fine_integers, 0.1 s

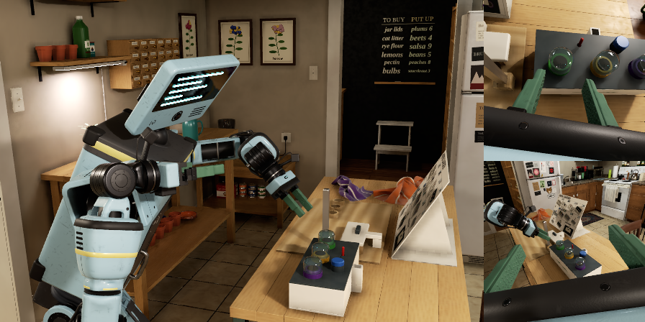R 294 -316 415, 72 69 -7, 69 -71 15, 110. L 530 67 186, 65 -30 -70, -43 -91 0, 50. Base. Camera 475 -1387 703, -8 97 -24, 100 8 -2
29400,-31567,41520,-18241,-9002,-18129,11000,53033,6713,18574,26837,-5984,11277,4959,0,0,0

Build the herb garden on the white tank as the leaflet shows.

29397,-31565,41571,-18237,-9004,-18139,11000,54275,11350,19005,27251,-4996,11615,4959,5,5,0
